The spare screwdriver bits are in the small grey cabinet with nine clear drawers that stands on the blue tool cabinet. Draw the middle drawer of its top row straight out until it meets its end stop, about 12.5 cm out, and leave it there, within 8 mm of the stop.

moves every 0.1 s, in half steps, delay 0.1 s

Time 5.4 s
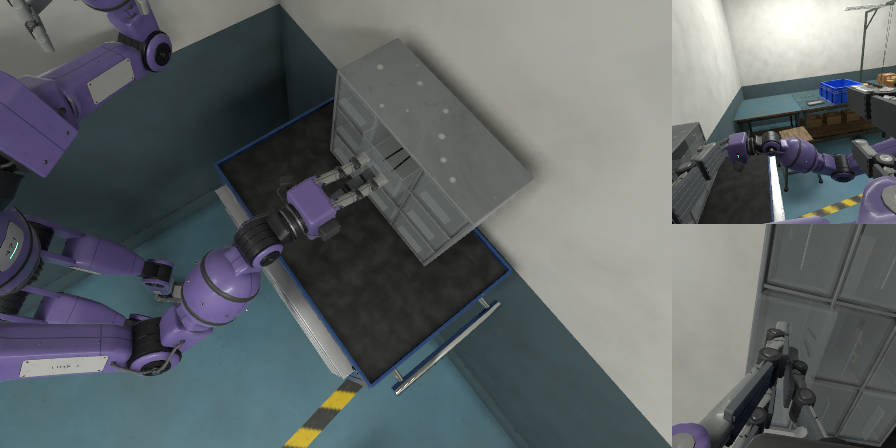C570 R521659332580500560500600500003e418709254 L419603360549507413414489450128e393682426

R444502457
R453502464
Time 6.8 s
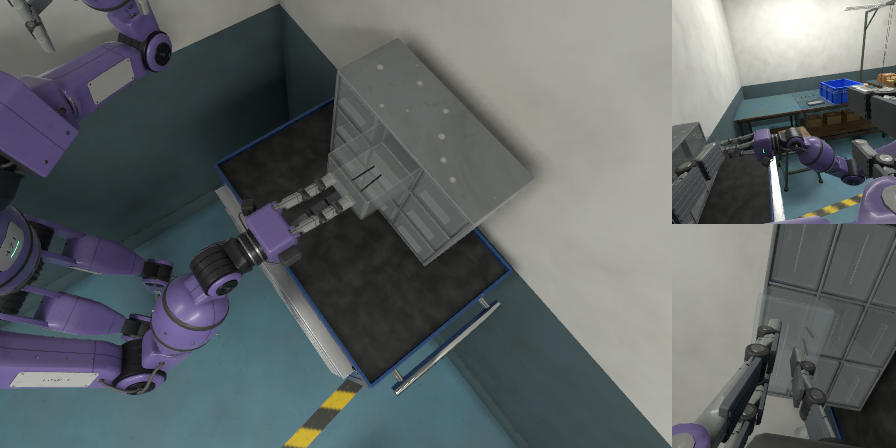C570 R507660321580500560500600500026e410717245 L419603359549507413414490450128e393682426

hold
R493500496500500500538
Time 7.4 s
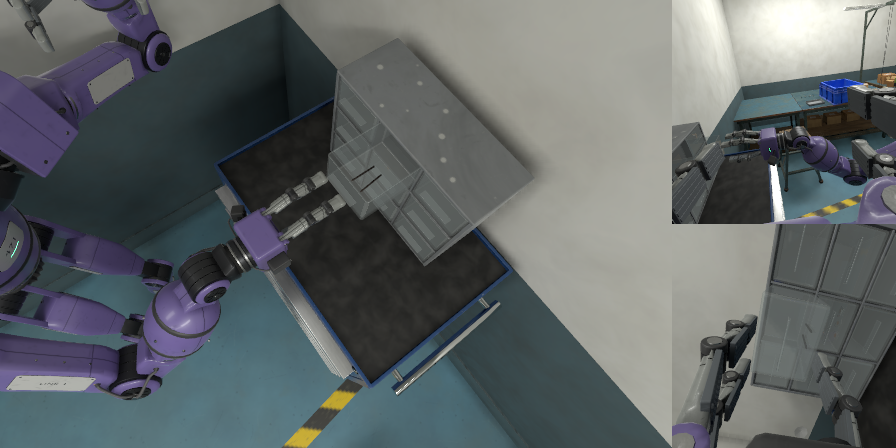C570 R501660317580500560500600500090e407720242 L419603360549507413414489450128e393682426

R471500478500500500539
R483500486
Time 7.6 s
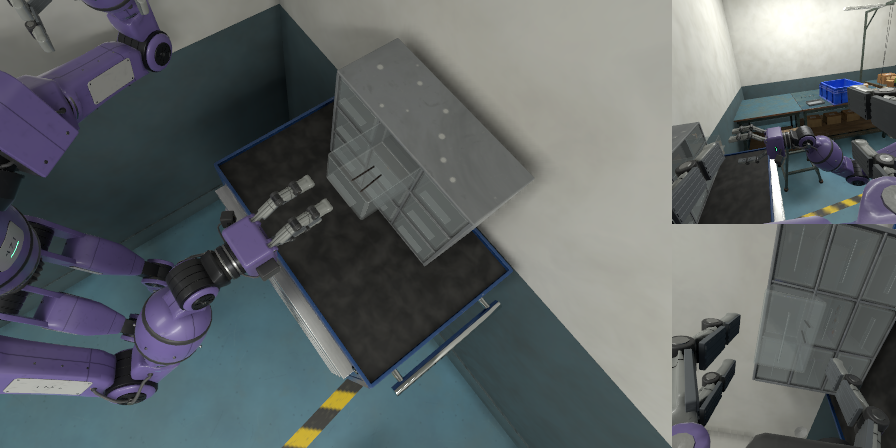C570 R497660314580500559500600500126e405721239 L419603360549507413414489450128e393682426

hold
R500500500
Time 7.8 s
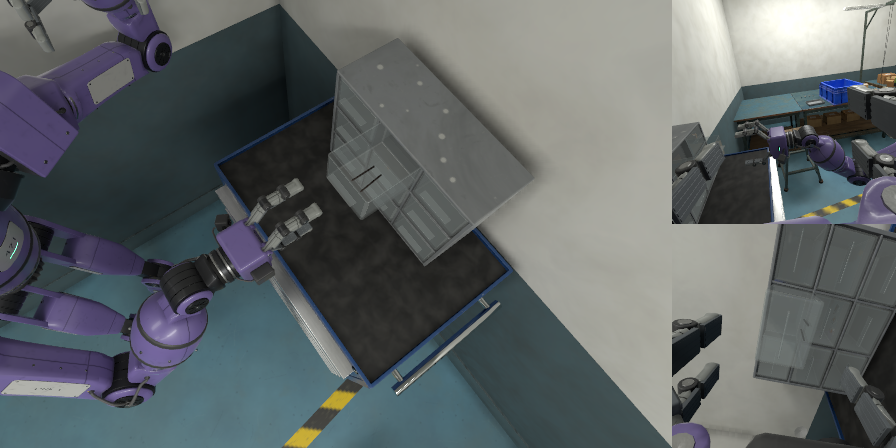C570 R497660313580500559500600500128e404721239 L419603360549507413414489450128e393682426

hold
hold
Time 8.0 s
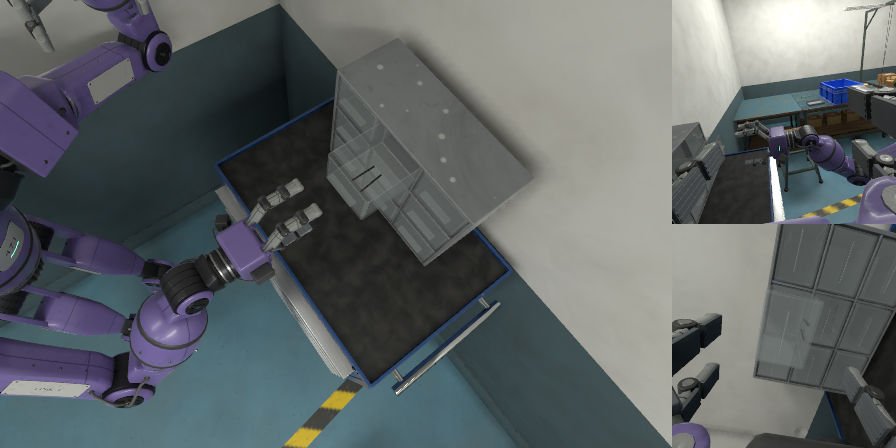C570 R497660313580500560500600500128e404721239 L420603360549507413414489450128e393682426

hold
hold
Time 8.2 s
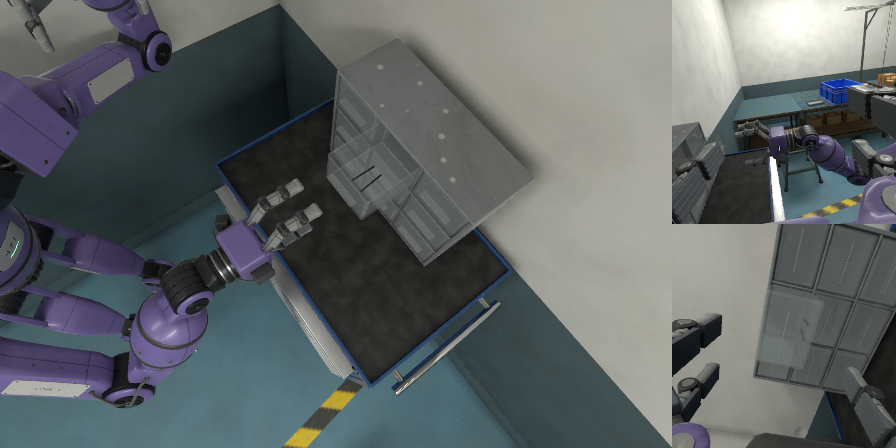C570 R497660313580500560500600500128e404721239 L419603360549507413414489450128e393682426

hold
hold
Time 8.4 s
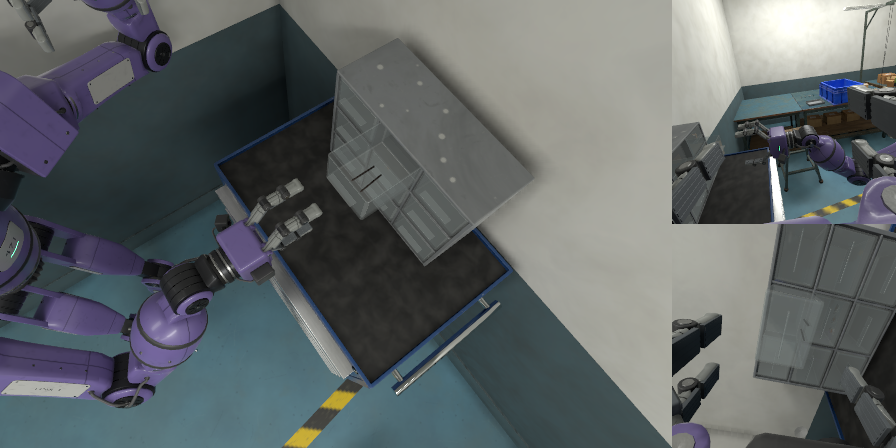C570 R497660313580500560500600500128e404721239 L419603360549507413414489450128e393682426

hold
hold
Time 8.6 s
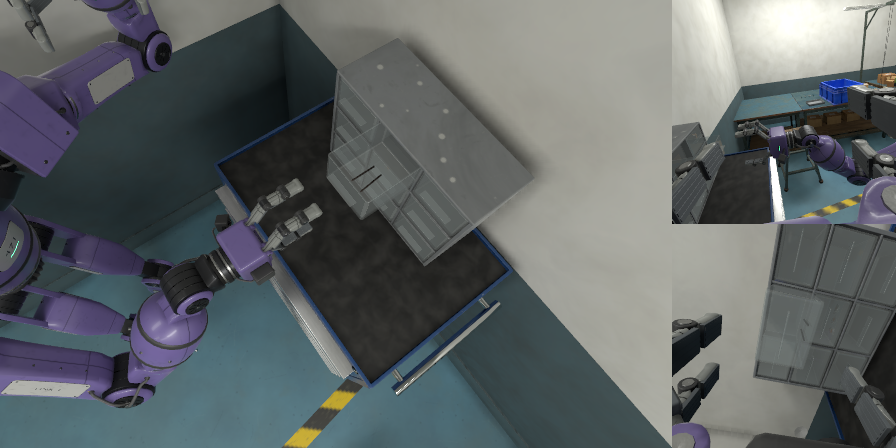C570 R497660313580500560500600500128e404721239 L419603360549507413414489450128e393682426

done
